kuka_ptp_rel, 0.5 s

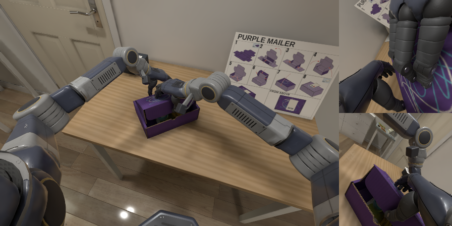R joints 16 63 -75 83 62 -48 -2, 522 118 902, 12 23 -97, 44 86 26, 69, tips 15 6 125, 21 91 126, 4 89 125, -13 89 122, -27 92 108. L joints 37 69 -75 62 84 -60 -33, 626 170 850, 0 0 -100, -64 76 0, 80, tips 15 1 124, 21 -95 125, 4 -94 125, -13 -95 122, -28 -93 107. Torso joints 531. Base. Head 12 52. Camera 107 17 1385, 60 13 -79, 21 -98 0

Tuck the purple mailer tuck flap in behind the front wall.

R: PTP_REL {A1 1.03, A2 0.21, A3 -1.62, A4 1.64, A5 -0.88, A6 -0.60, A7 1.81}
R: GRIP(61.2)
R: SET_thumb({thumb_x -0.3, thumb_y -7.5, thumb_z -1.0})
R: SET_index({index_x 0.3, index_y 4.3, index_z -0.9})
R: SET_middle({middle_x 0.1, middle_y 1.2, middle_z 0.0})
R: SET_ring({ring_x 0.0, ring_y -1.0, ring_z 0.0})
R: SET_little({little_x 0.0, little_y -1.0, little_z 0.0})
L: PTP_REL {A1 0.05, A2 0.06, A3 0.00, A4 0.15, A5 -0.02, A6 -0.05, A7 0.12}
L: GRIP(79.9)
